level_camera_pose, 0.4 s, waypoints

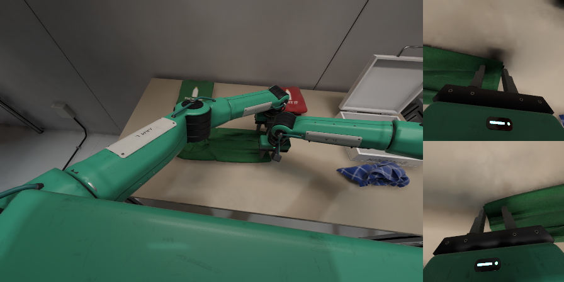R 245 639 364, 0 100 1, -100 0 8, 38. L 251 639 504, 0 100 0, 100 0 -7, 39. Base. Head 8 55. Camera 1475, 0 82 57, 100 0 0
R561660341500600501400500508038 L563660376500600500600500493039 B500500500 E500500

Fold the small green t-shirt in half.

R561665341500600501400500508038 L563666376500600500600500493039
